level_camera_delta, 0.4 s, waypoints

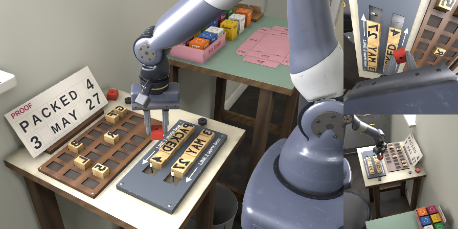R -43 528 698, 0 100 1, -100 0 -3, 29. Base. Camera 607, -1 57 82, 100 1 0

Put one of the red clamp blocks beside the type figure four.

R493501403500468499492 B500500500
